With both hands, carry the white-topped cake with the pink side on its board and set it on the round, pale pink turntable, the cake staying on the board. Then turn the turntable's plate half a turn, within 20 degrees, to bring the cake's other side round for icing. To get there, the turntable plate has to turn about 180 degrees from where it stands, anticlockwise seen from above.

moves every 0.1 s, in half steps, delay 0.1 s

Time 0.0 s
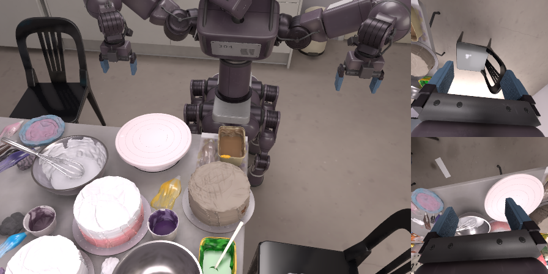C544 R424681521500600501599500488094e398612601 L616660467500600500599500488094e668619537

hold
R501510498 L499510497e501512494
R499528497503500499500e510508489 L500530496503500499500e510546481
R498548495504500500500e517516484 L499552493504500500500e521590464
R500556496e522524489 L502562492e529624457
R503552499e522530498 L501554498500500500500e531640453
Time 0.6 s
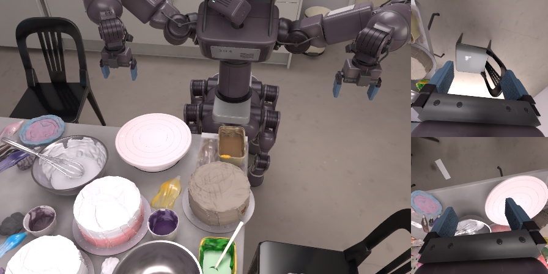C544 R424689520500600504599500488094e400615598 L616669466500600502599501488094e672634531

R500540504e518538509 L500538504e525640452
R500528504497500501500e508554520 L501524507498500499500e515628454
R500512504496500500500e501556523 L502508505496500500500e509592466
Re500532518 L500496504
hold
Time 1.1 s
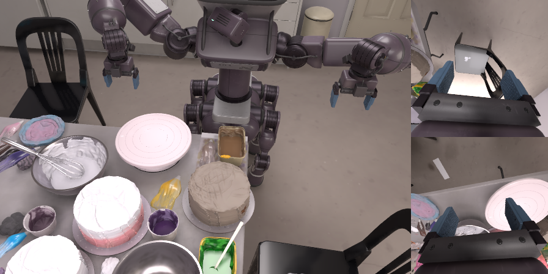C544 R424695521500600501599500488094e403626603 L616674467500600500599500488094e676661521

hold
hold
L501504498
R499500497500502500496 L504500497499502502500
R497500485498510499500e481518488 L508504480496506507500
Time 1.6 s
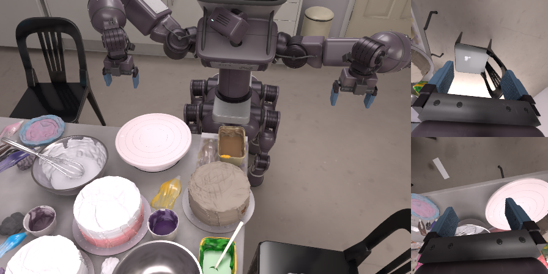C544 R424695521500600501599500487094e402626602 L616674467499600499599500488094e676660522

R492502469498520499489e466534475 L517514455493512514500
R485502451496530500500e455544461 L524522432486518522500
R482500439494540499479e460536447 L528530413482526527500
R480498422492550498500 L525546391476532528500
R476500415493554496489 L514556383475534526500
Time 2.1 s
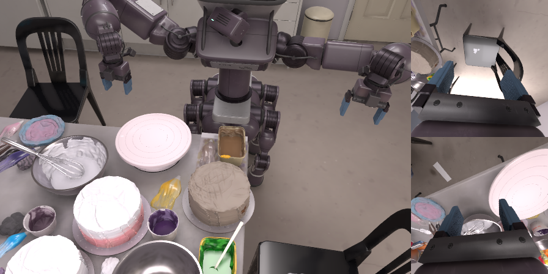C544 R420695509501600497592498460072e393634592 L622680449480597489594516469094e677670520

R478502425495548497500 L502556397479530518500
R482500439495540497500 L491546418482526513500e485534460
R485498447494534499490 L482540430485526510493e479566449
R483500437493540496500 L456542432480534503500e467578433
R479502424493548496489 L421536436472544492484
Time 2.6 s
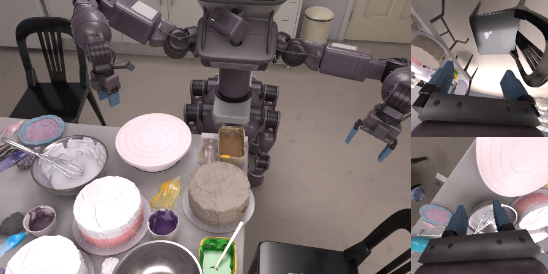C544 R416695492501600492570494429051e388639578 L619693428465592482580519443090e672680509

R475502415492556494500 L386526445466552482500
R473500409490558493489 L373520449466558475492
R473498409491560491500 L368518456466560471500
R473500409491560491490 L363516460465562468491
R474502407492560489500 L362516466467562467500
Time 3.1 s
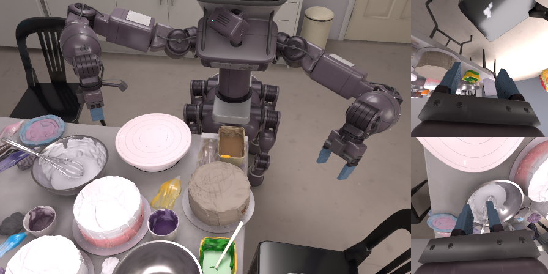C544 R409695469501599485526485405018e383654559 L587698415473592471542484411061e653692487

R474500407490558488490e498574422 L362514471467560467492
R474498407490558488500e505560421 L361510477470560466500
R476498408490558488493e512556421 L360508483472560463491
R476500408491560486500e517550423 L361508490473560461500
R474504407491558486500 L360508497474560459496
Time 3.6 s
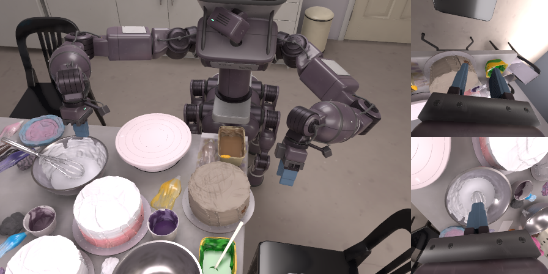C544 R403695446502597477474479406000e385671539 L552701410483590460482457411044e628693471

R474504407491558486500 L359504498476560460500
R475506410492558485500 L359502503478560457500
R473514409490558484500 L359504503480558456500e380464471
R476522408490558484500 L360504501481558454500e374460477
R478528412491558482500 L360500501481556454500e369458488
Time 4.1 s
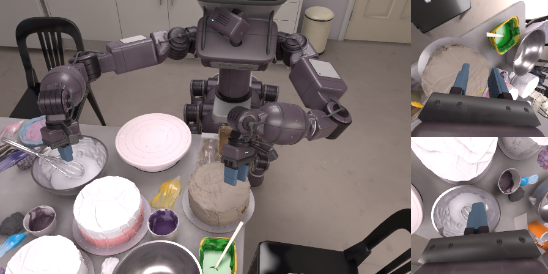C544 R396698423502595470429480433000e393679520 L516702410494586449426462444040e598685462

R480536413491556482500 L357504502484556453500e361460498
R481542416491556479500 L358512500486556450500
R484548422491556479500 L362524500487554448500
R487552430491552482500 L377540499490542459500
R489550443492546485500 L398550496494526477500
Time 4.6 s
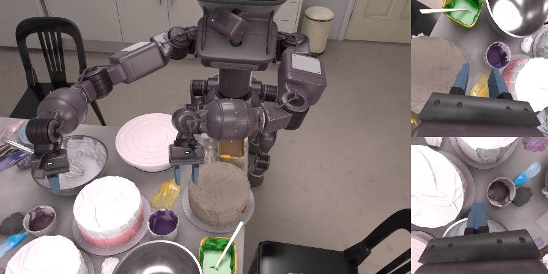C544 R393710403502593464403493475000e407684503 L481706410504580440401496488040e562678465

R493540458493536487500 L428554496498512490500
R495532470495526488500 L450546496499504497500
R496518482497516494500 L470532498
R498506490
hold
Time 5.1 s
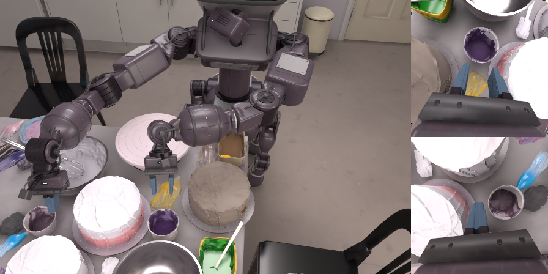C544 R392717396502592460400500496000e413685497 L469716410504579439400501494040e548681471

hold
hold
hold
R500500500
L500500500e501488498
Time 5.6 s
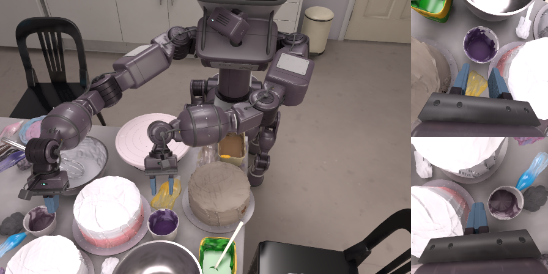C544 R392717396502592460400500496000e413685497 L469716410504579439400500494040e548681471

Le501474498
Le501466498
Le500464500
Le499464502
Le496464503
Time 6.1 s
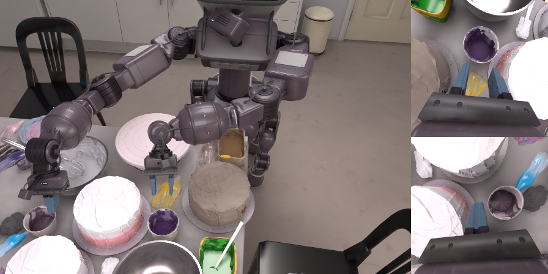C544 R391717396502592460400500496000e413685497 L469716410504579439400500494040e548673471

hold
L500500500
hold
hold
hold
hold
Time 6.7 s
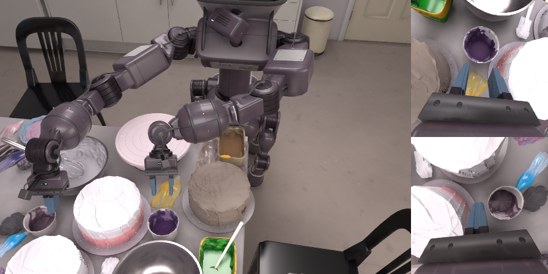C544 R391717396502592460400500496000e413685497 L469715410504579439400500494040e548671471

Re496488503
hold
Re493478505
Re493478505
Re493476505
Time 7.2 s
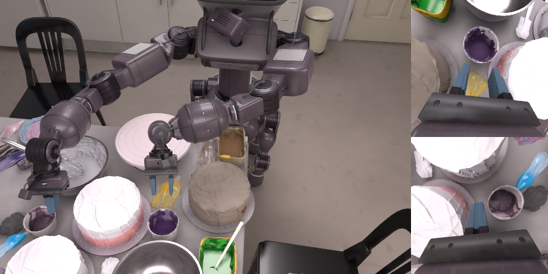C544 R391717396501592460400500496000e412681498 L469716410504579439400500494040e548671471

Re496480503
Re498480504
Re499480502
Re499480502
hold
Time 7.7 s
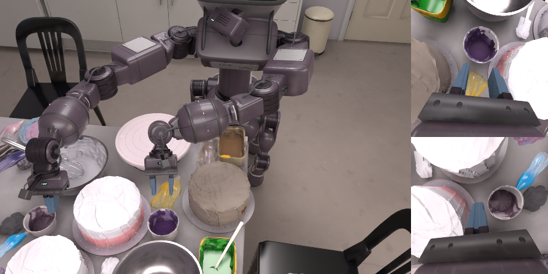C544 R391717396502592460400500496000e411676499 L469716410504579439400500494040e548671471

Re499486502
hold
hold
hold
R500508500 L499510497502498501500
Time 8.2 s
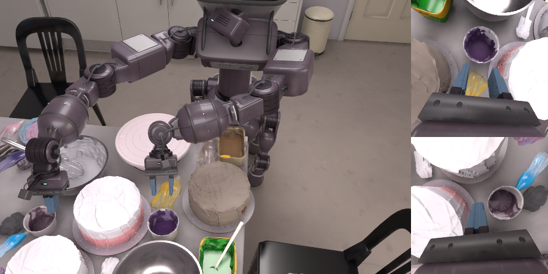C544 R391717396502592460400500496000e411674499 L469716410504579439400500494040e548671471

R502520501498502499500 L500524496
R503538499 L499542497e492518503
R501550498 L499552497e492522503
R501556498 L499558497
R500558500 L499562497
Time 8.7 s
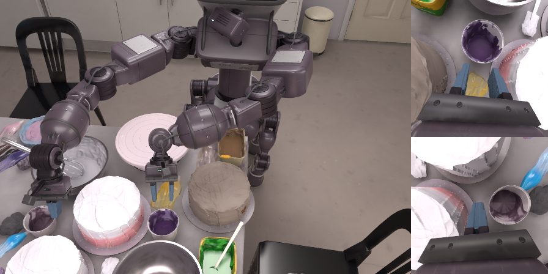C544 R392726396502591459400500497000e411679499 L469725409504579439400500493040e546676472

R500552500 L498556499
R497540501500500500540 L500540500
R496520500500500500540 L505522494500500500500
R494508499500500500540 L506508488
R490502497500500500540 L511502479
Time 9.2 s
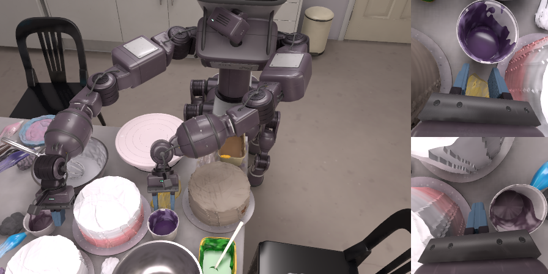C544 R391735395502591459400500497006e412683498 L470734407504580440400500493040e545682472

R485500499500500500536 L512500477
R485500499 L514500473
R487502500500500500511 L512500477
R492502498 L507500486
R496502498500500500480 L504500497500500500531
